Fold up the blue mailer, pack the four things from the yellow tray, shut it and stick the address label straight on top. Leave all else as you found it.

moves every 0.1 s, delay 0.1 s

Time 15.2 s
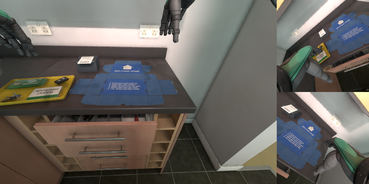C537 R529513354499600501485499599096t515488623i521606624m504606625r487607622l472604602e593511290 L431522313500600501515501401096t515512623i521394624m504394625r487393622l472396602e381518240 E491526

hold
B502499498
B509497494
B517494489
L501501503 B525491484
B531489479
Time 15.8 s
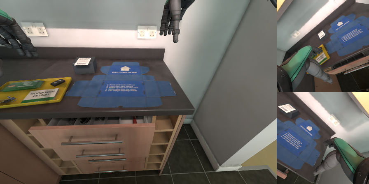C536 R529512354500600501485499599096t515488623i521606624m504606625r487607622l472604602e592512291 L431522313500600501515501401096t515512623i521394624m504394625r487393622l472396602e381518239 E491526

B535487477
B535487477
B532488478
B527490481
B520493486
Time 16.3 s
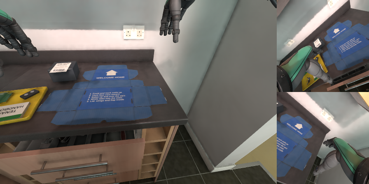C537 R529513354499600500485500599096t515488623i521606624m504606625r487607622l472604602e591511289 L431522313500600500515500401096t515512623i521394624m504394625r487393622l472396602e380518237 E491526

B512496492
hold
hold
hold
hold
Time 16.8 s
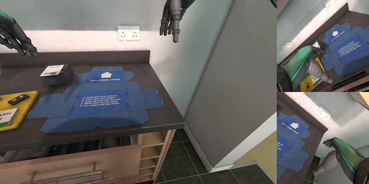C537 R529513354499600501485499599096t515488623i521606624m504606625r487607622l472604602e593511291 L431522313500600501515501401096t515512623i521394624m504394625r487393622l472396602e381518240 E491526

hold
hold
hold
hold
hold
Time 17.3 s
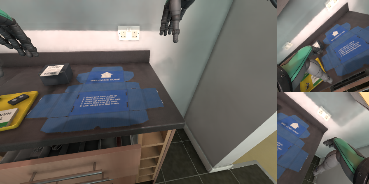C537 R529513354499600500485499599096t515488623i521606624m504606625r487607622l472604602e593511290 L431522313500600501515500401096t515512623i521394624m504394625r487393622l472396602e381518240 E491526

R499500499500500501500
R495502499499500504500
R490504497497499508500
R485505495496499513500
R479505492494499518500e507510500
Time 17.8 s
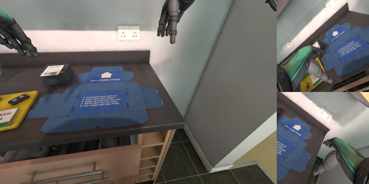C537 R526514353492600498484501599096t515488623i521606624m504606625r487607622l472604602e593513291 L431522313500600501515501401096t515512623i521394624m504394625r487393622l472396602e381518240 E491526

R474503488491499524500e509511498
R470501485488500529500e509511498
R469496482484501533500e511515497
R468489478480502537500e511517497
R470482475476503540500e512520496
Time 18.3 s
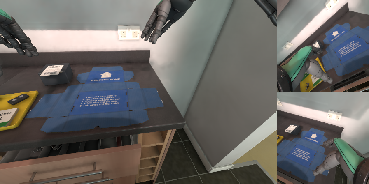C537 R510513346448583480482512598096t515488623i521606624m504606625r487607622l472604602e597518290 L431522313500600501515501401096t515512623i521394624m504394625r487393622l472396602e381518240 E491526

R475473473470504543500e514522494
R482463475464505545500e515521492
R492456478458506546500e516523490
R503449484453505547500e517522488
R515446492448504548500e517522486
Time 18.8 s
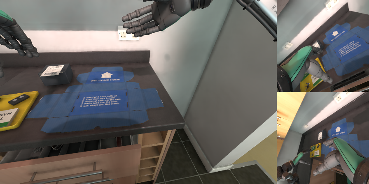C537 R499494333408504460467547582096t515488623i521606624m504606625r487607622l472604602e604529287 L431523313500600501515501401096t515512623i521394624m504394625r487393622l472396602e381518240 E491526

R527448502443502547500e517521484
R538453512439500547500
R546464522436498546500
R552477531435496545500
R554492537434495545500
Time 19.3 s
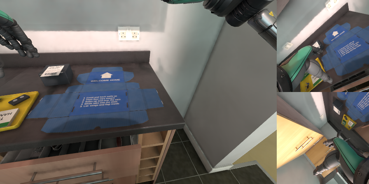C537 R518468340445417510420555522096t515488623i521606624m504606625r487607622l472604602e612539278 L431523313500600501515501401096t515512623i521394624m504394625r487393622l472396602e381518240 E491526

R554508539434495545500
R552523538435495545500
R547537534437496544500
R541548528439498542500
R534557519442501540500
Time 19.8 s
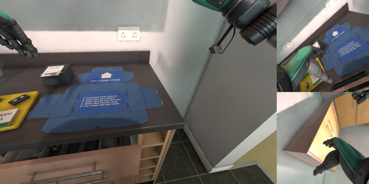C537 R546479361499457590403479489096t515488623i521606624m504606625r487607622l472604602e620543267 L431523313500600501515501401096t515512623i521394624m504394625r487393622l472396602e381518240 E491526

R528562509445503537500e511498479
R521564499447505534500e509496482
R515563490450507530500e509493482
R510560482453509526500e507491485
R507556476457510522500e507491485
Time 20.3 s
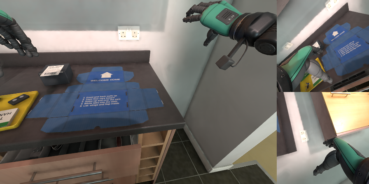C537 R558514362504549587434436539096t515488623i521606624m504606625r487607622l472604602e625540256 L431522313500600501515501401096t515512623i521394624m504394625r487393622l472396602e381518240 E491526

R505550471461510518500e504491489
R503543470466510514500e503492491
R502535471470510511500e503494493
R501529472475509508500e501494495
R501522476479507506500
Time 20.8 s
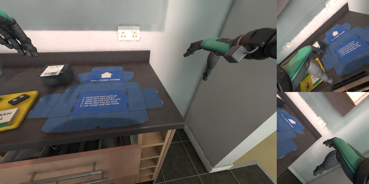C537 R559538347495590543461458582096t515488623i521606624m504606625r487607622l472604602e628535250 L431522313500600501515501401096t515512623i521394624m504394625r487393622l472396602e381518240 E491526

R500516481484505504500
R500510487490504502500
R500506493495502501500
R501502497
hold
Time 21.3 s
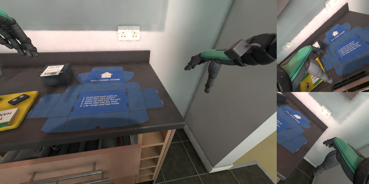C537 R559545339492597525470474592096t515488623i521606624m504606625r487607622l472604602e628533249 L431522313500600501515501401096t515512623i521394624m504394625r487393622l472396602e381518240 E491526

R500499500500500500500
hold
hold
R501496499 L500496499
R500488498e499499502 L500488498e502499505
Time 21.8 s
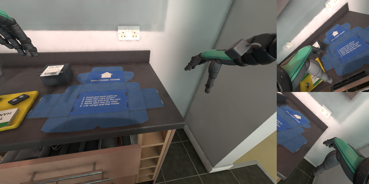C537 R559545339492597525470474592096t515488623i521606624m504606625r487607622l472604602e628533249 L431522313500600501515501401096t515512623i521394624m504394625r487393622l472396602e381518240 E491526

R500479498501500500500e497497505 L501479498501500500500e504495508
R500472499e495498508 L501473498e506490508
R500472499e494496509 L500473498e506487507
R500473500e494491507 L500474500e506484505
R500477501e496486503 L500478501e505483502
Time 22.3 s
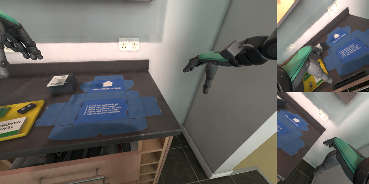C534 R558544343491596525470473591096t515488623i521606624m504606625r487607622l472604602e626543257 L431522317500600502515502401096t515512623i521394624m504394625r487393622l472396602e382526248 E491526

R500479500e496485502 L500479501e505483502
R500479500e496485501 L500479500e505484502
R500479500e496484501 L500478500e505484502
R499479501e496483502 L500478501e505484503
R500481501e496485502 L501481501e506487504
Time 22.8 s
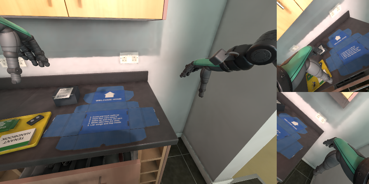C531 R557546348492596525469474591096t515488623i521606624m504606625r487607622l472604602e623549263 L430524323500600501515501401096t515512623i521394624m504394625r487393622l472396602e384531254 E491526

R500484501e497487500 L500485501e505491503
R500490501e498487497 L500491502499500500500e504494502
R499497501 L500497501e503499502
Le502502502
R500501500499500500500
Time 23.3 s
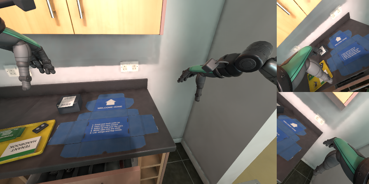C529 R557551352492596525469474592096t515488623i521606624m504606625r487607622l472604602e621552266 L429528326500600500515500401096t515512623i521394624m504394625r487393622l472396602e386536259 E491526

hold
hold
R500499499
E510513
E528535
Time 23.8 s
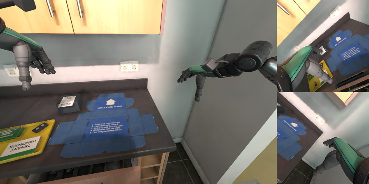C530 R557550352492597524470474592096t515488623i521606624m504606625r487607622l472604602e621552266 L429528326500600500515500401096t515512623i521394624m504394625r487393622l472396602e386536259 E491526

E544556
E546559
hold
hold
hold
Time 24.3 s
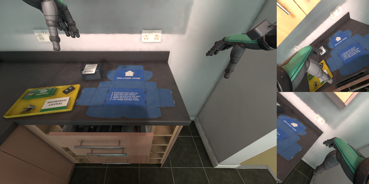C543 R578545343496597525486474596096t515488623i521606624m504606625r487607622l472604602e626547247 L448523340500600500498500400096t515512623i521394624m504394625r487393622l472396602e394531282 E501539

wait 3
L500500500
Li500499500
Lt500505498i500494497m500497498r500499500
Lt499512494i500487493m500490494r500494497l500497498
Lt499518489i500481488m500486491r500490494l500493495
Lt501519486i500481487m500481486r500481487l498485488
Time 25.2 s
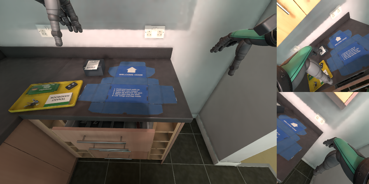C544 R580545342496597525487474596096t515488623i521606624m504606625r487607622l472604602e627547246 L450523341500600500496500400096t515517621i521391623m504390623r487391621l472395602e395531283 E502540

Lt499512490i500487488r500486489l498484486
Lt500505494m500491493
Lt500502497r500494494
Ll499496495
Rt500504501i500497501m500496500r500496500l500497502 L501501501500501500500
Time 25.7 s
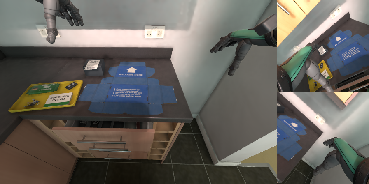C544 R580545342496597525487474596096t515488623i521606624m504606625r487607622l472604602e627547246 L450523341500600500496500400096t515536607i521370607m504370609r487372607l470378587e395531283 E502540

Rt500509501i500491501m500490500r500491500l500493504 L503506503501504500500e497500497
Rt500511501i500489501m500488500r500488500l500491504 L507513506501508501500e494500494
Rt500513500i500488500m500488500r500488500l501491504 L511521510502513501500
Rt500512500i500489500m500488500r500488500l501492503 L515527513502517502500
Rt500512500i500489500m500488500r500488500l500491502 L516531514502519502500
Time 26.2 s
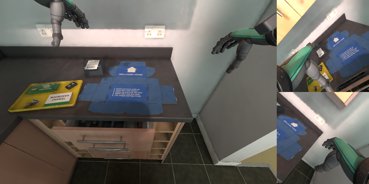C544 R580545342496597525487474596078t515501624i521593626m504593625r488594622l472595607e627547246 L452527343499600502486502401096t515536606i521370607m504370608r487369604l469375584e393531282 E502540

Rt500506500i500489500m500489500r500489500l500492501 L517531515502520502500
Rt500505500i500496500m500495500r500495500l500494500 L517531515503519502500
Rt500504500i500496500m500497500r500497500l500495500 L517531515503519502500
L516531514502519501500
Rt500504500i500496500m500498500 L516531514502519501500
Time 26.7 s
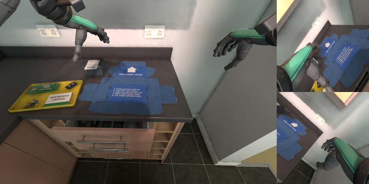C544 R580545342496597525487474596052t515513624i521580626m504580625r488580622l473582609e627547246 L461543351496600507454504412096t515536606i521370607m504370608r487369604l469375584e394539282 E502540

Rt500499500i500499500m500499500 L517531515503519502500
Rt500501500 L517531515503519502500
Ri500501500 L517531515503520502500
Rt500501500 L516531514502519502500
L516531514502519502500
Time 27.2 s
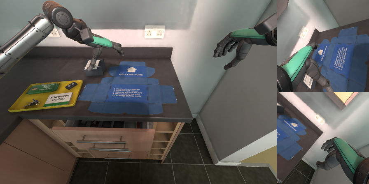C544 R580545342496597525487474596048t515515624i521578626m504578625r488579622l472581609e626547246 L469559359496599512426505433096t515536606i521370607m504370608r487369604l469375584e399546285 E502540

L516531514503519502500
L516531515503520502500
L516531515503519502500
L517530515503519502500
R498501499 L517531515503519502500
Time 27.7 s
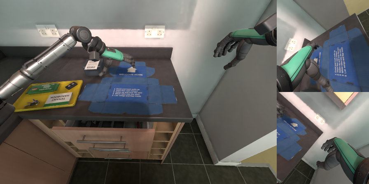C544 R580545342496597525487474596048t515515624i521578626m504578625r488579622l472581609e627547246 L477575367497599517408503461096t515536606i521370607m504370608r487369604l469375584e407553290 E502540

R491506497501501500500 L516531515503520502500
R480513493502502500500 L515532514502519502500
R468522489502504500500 L514536513502517502500
R459528487503505500500 L512540511502514502500
R454531486503505500500 L507542506502508501500
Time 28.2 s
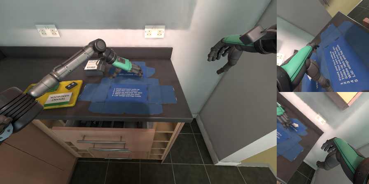C544 R572550340497596527490473596048t515515624i521578626m504578625r488579622l472581609e626548246 L485591375500598521400501494096t515536606i521370607m504370608r487369604l469375584e421557295 E502540

R453531485503505500500 L502537502
R453531485503505500500 L499526500501501500500
R453530485503505500500 L500515500
R454530485503505500500 L500509499
R454530485503506500500 L500507499
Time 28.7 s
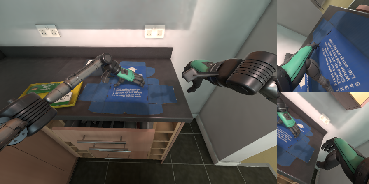C544 R549566333500595533499467595048t515515624i521578626m504578625r488579622l472581609e618562255 L487607377500597523400500502096t515536606i521370607m504370608r487369604l469375584e427562295 E502540

R454531485503506500500
R454530486503505500500 L501500499
R454530486504505500500 L506499497498499500500
R456532486504505500500e461524511 L514499493496499500500
R461536486505505499500e467520505 L524499489494500500500
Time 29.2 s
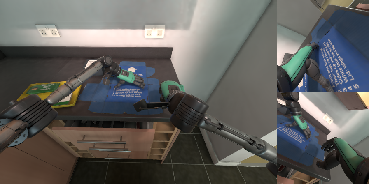C544 R526582326504593538508462592048t515515624i521578626m504578625r488579622l472581609e599579264 L488609376500598522400500501096t515536606i521370607m504370608r487369604l469375584e427562295 E502540

R470539487507504499500e477517497 L530499485493500500500
R482543488510502499500e492514487 L533499483492500500500
R493544491511500499500e503510483 L531499484492500500500
R499537494509500499500e506506485 L525499488493500500500
R500526496507500500500 L516500492495500501500
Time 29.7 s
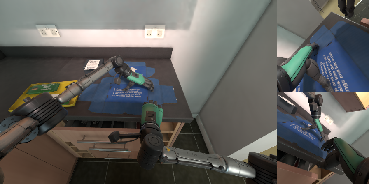C544 R513602321508586550512449585048t515515624i521578626m504578625r488579622l472581609e590587262 L502609369501600510400500501096t515536606i521370607m504370608r487369604l469375584e435562297 E502540

R499512498 L507500496
hold
R500500500
hold
hold
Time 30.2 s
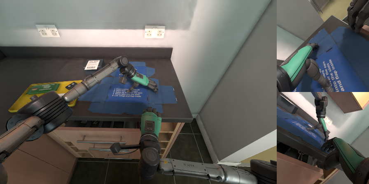C544 R512609320508583556512444582048t515515624i521578626m504578625r488579622l472581609e590588259 L507609367500600505400500501096t515536606i521370607m504369608r487369604l469375584e438562298 E502540

hold
hold
R501499501
hold
hold
R500499500
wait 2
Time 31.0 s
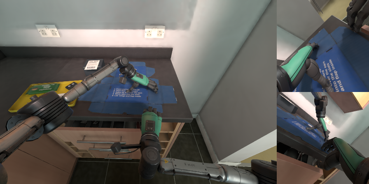C544 R513609320508583555512444582048t515515624i521578626m504578625r488579622l472581609e591588259 L506609367500600505400500501096t515536606i521370607m504369608r487369604l469375584e438562298 E502540

R493500500500498500500 L500501500
R482500500500496500500 L500503500
R469500500500492500500 L500504500
R459500500500490500500e477504512 L500503499500500500500
R460501500500490500500e477503513 L500503497
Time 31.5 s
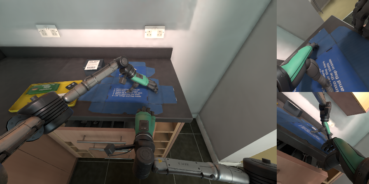C544 R504609321504583556506444583048t515515624i521578626m504578625r488579622l472581609e587590261 L506610367501600506400500501096t515536606i521370607m504369607r487369604l469375584e438562298 E502540

R467501500500492500500 L500502492
R481500500500495500500 L500502484m501501501
R492499499500497500500 L500502476e480507492
L500502476e481506493
L499502481m502502502e486504494
